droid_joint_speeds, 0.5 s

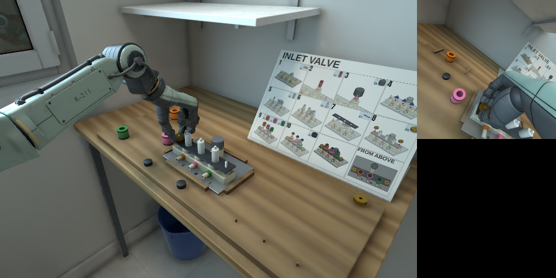R joints 40 -1 104 -10 -67 16, 458 -329 89, 1 -1 -100, 58 -81 2, 17, tips 19 38 149, 31 73 149, 8 75 149, -13 50 68. Torso joints 784. Base. Camera -176 -351 448, 85 -8 -52, -11 -99 -2

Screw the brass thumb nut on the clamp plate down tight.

[-0.31, 0.16, -0.19, -0.71, -0.50, 1.33, 0.99, -0.001, -0.008, 0.001, 0.000, 0.002, 0.001, 0.000, 0.000, 0.000, 0.000, 0.000, 0.000, 0.000, 0.000, 0.000, 0.000]
